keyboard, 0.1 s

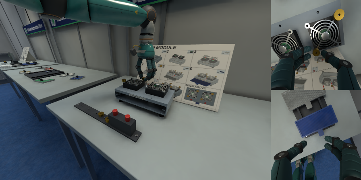R 423 56 -49, 20 97 17, 60 1 -80, 47, tips 0 -33 145, 12 31 146, -12 31 146. L 45 129 434, 0 100 1, -62 -1 79, 26, tips 0 22 146, 12 -20 147, -12 -21 146. Base. Head 32 25. Camera 249, 0 42 91, 100 0 0

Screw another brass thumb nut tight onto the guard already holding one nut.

L> q12 x1
